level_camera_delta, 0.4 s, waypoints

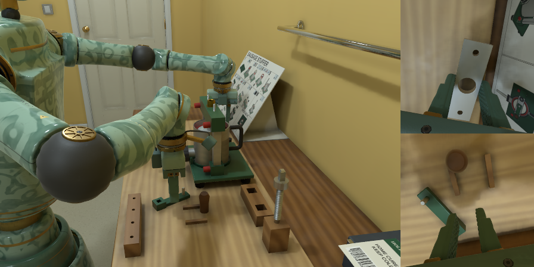R -66 416 618, 0 100 0, 16 0 -99, 25. L 78 431 1127, 0 100 0, 100 0 0, 33. Base. Camera 485, 0 39 92, 100 1 0

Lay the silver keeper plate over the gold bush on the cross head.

R500500500 L488377421500495500467 B500500500
